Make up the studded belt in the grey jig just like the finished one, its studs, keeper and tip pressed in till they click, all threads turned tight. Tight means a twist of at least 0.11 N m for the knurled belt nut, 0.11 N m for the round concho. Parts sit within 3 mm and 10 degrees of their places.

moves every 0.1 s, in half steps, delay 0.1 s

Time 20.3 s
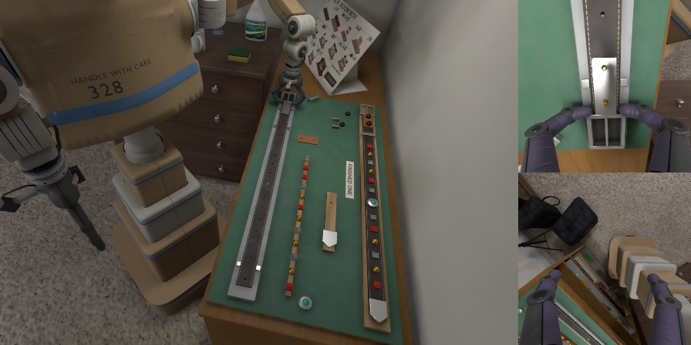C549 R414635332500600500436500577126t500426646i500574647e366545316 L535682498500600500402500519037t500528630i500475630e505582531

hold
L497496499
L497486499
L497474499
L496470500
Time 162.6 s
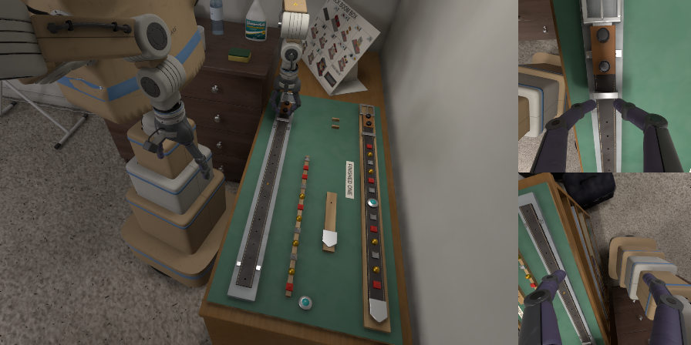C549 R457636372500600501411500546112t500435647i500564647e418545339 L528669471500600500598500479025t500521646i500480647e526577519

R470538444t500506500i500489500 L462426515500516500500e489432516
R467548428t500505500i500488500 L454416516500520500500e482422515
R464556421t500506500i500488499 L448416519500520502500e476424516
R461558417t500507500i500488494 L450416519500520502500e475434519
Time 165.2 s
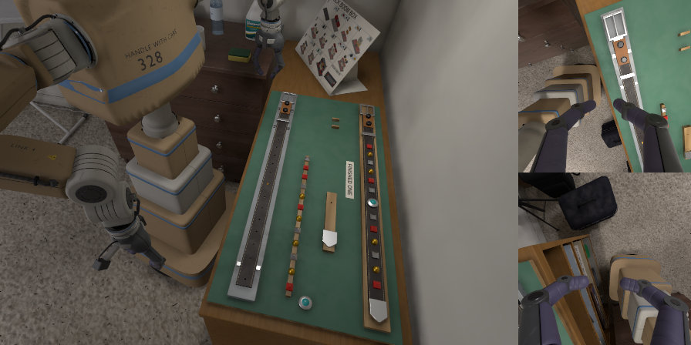C549 R437669326500600501411500546041t500471631i500528631e390574322 L511635478500600500590500456025t500521646i500480647e516546529

B499493532
B499490543
R498496502 B499488552
B499486560
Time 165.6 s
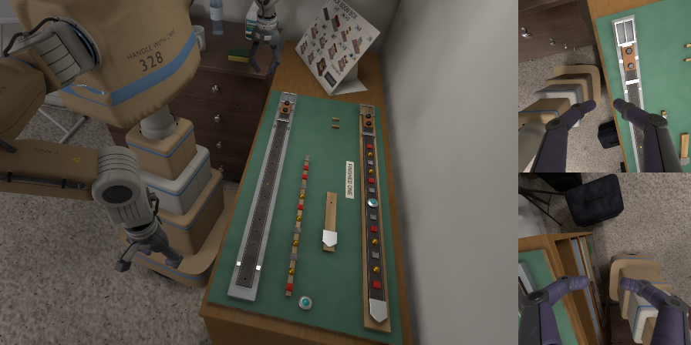C549 R448669326500600501407500537041t500471631i500528631e401574318 L507636484500600500593500464025t500521646i500480647e507546535

B499485567
B500484572
B500483576
L500498502 B499483578
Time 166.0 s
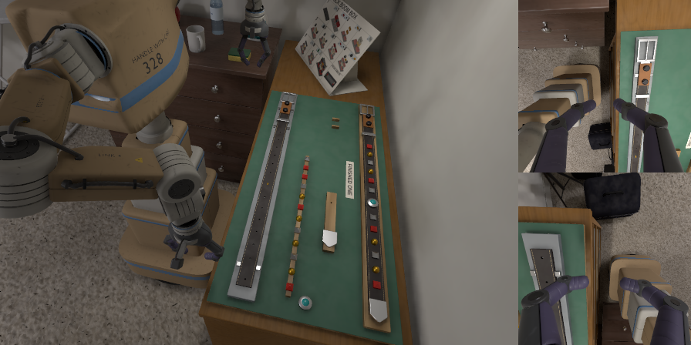C549 R471669330500600501402500518041t500471631i500528631e426574312 L497635496500600500599500483025t500521646i500480647e488546546

B499483578
B499483575
B500484571
B500485565
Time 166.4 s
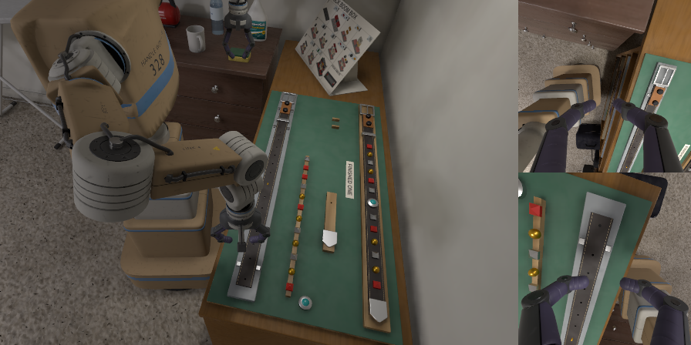C549 R497669340500600501400500495041t500471631i500528631e457574312 L483635508500600500600500507025t500521646i500480647e462546554

B499486560
B499489551
B499491543
B500493530
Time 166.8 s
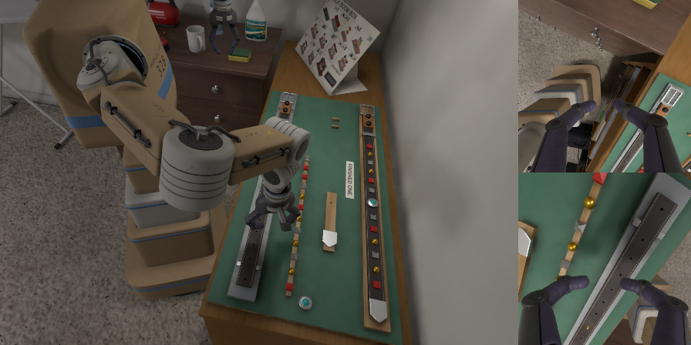C549 R515669351500600501403500476041t500471631i500528631e481574317 L471635514500600500597500525025t500521646i500480647e442546555

B500495520
B500498509
hold
hold
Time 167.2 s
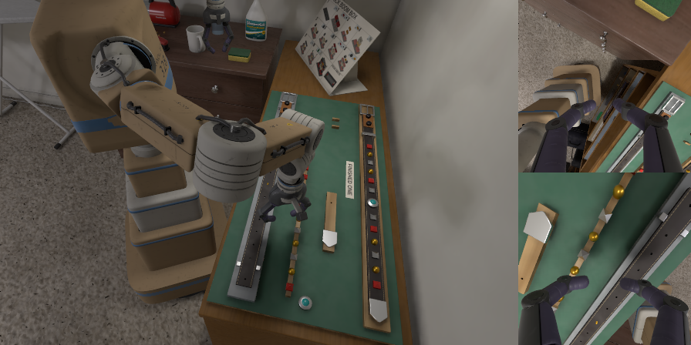C549 R521669356500600501405500470041t500471631i500528631e490574320 L466635516500600500595500531025t500521646i500480647e434546555

hold
hold
E498500
E484500
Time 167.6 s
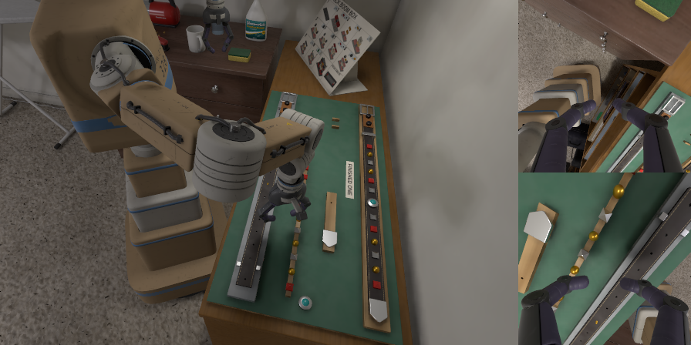C549 R521669356500600501405500470041t500471631i500528631e489574320 L466635516500600500595500531025t500521646i500480647e434546555

E460500
E438500
E434500
E452500
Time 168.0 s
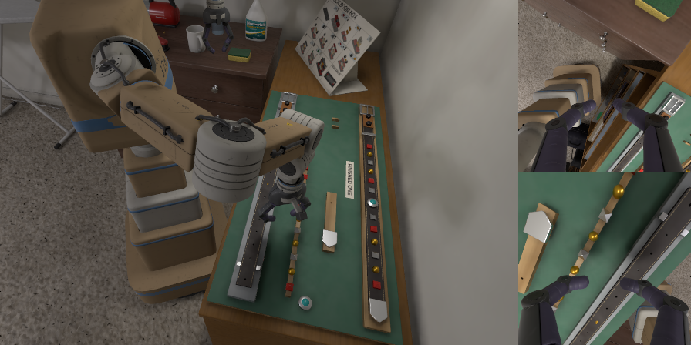C549 R521669356500600501405500470041t500471631i500528631e489574320 L466635516500600500595500531025t500521646i500480647e434546555

hold
hold
hold
hold
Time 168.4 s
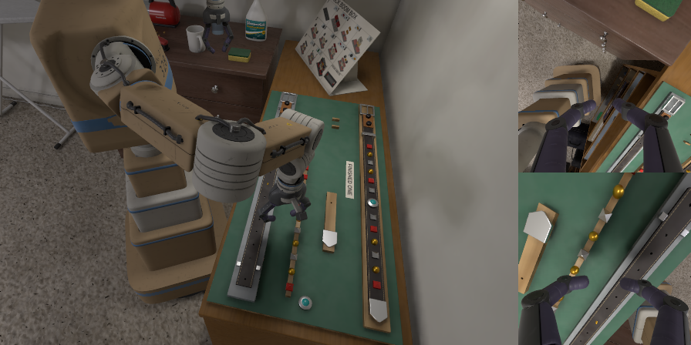C549 R521669356500600501405500470041t500471631i500528631e489574320 L466635516500600500595500531025t500521646i500480647e434546555

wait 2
R499500496500496500500
R500504487500492500500
R504512468500480500500e491518489
R511520445500466500500e485524482
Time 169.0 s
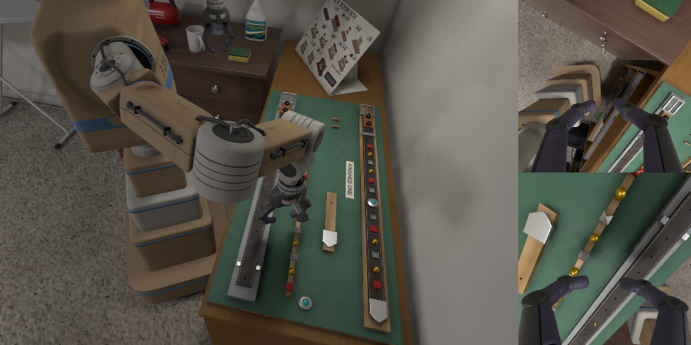C549 R521669355500600501405500468041t500471631i500528631e489575319 L466635516500600500595500531025t500521646i500480647e434546555

R517524421499452497500e479526481
R519520407499444497500
R522512398499438497500
R524504399498436499500
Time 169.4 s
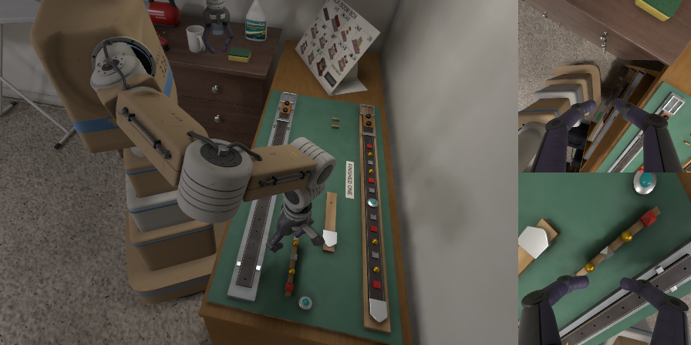C549 R525675339499600501422500438041t500471631i500528631e484580314 L466635516500600500595500531025t500521646i500480647e434546555

R522498400498436499500
R521496402499438497500
R518496418497448497500e508510509
R515496433496456499500e517512514
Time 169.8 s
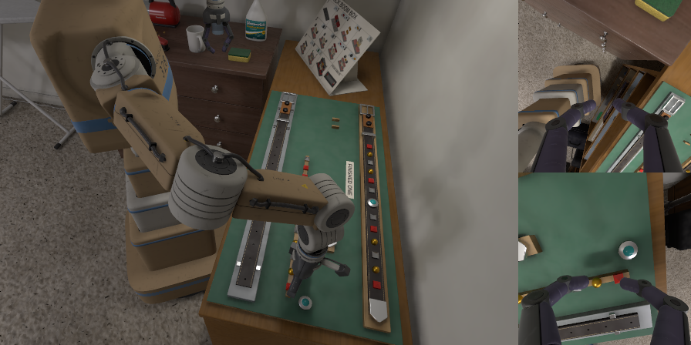C549 R530676317499600501458501409041t500471631i500528631e482580313 L466635516500600500595500531025t500521646i500480647e434546555

R509496459498472499500
R504496482499486497500
hold
hold
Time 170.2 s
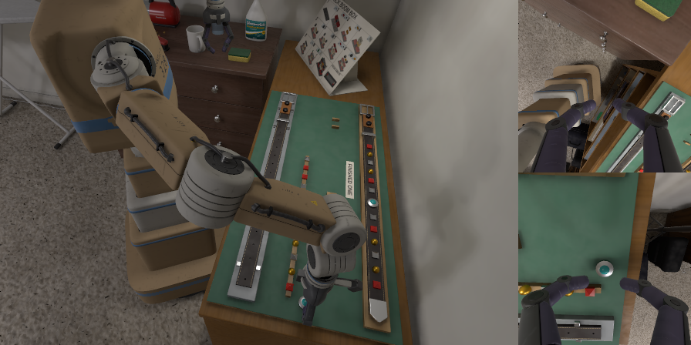C549 R533676306500600501479501402041t500471631i500528631e484582315 L467636516500600500595500531025t500521646i500480647e434546555

hold
hold
hold
R497506501499500502500
R497518501
